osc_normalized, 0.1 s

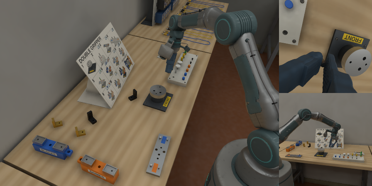R 583 -284 981, -7 29 -95, -21 93 30, 7. Base. Camera 152 608 1695, 42 -61 -67, -81 -59 3

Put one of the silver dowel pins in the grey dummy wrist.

[0.001, 0.134, 0.036, 0.015, -0.001, 0.000, 1.00, 0.000, 0.000, 0.000]
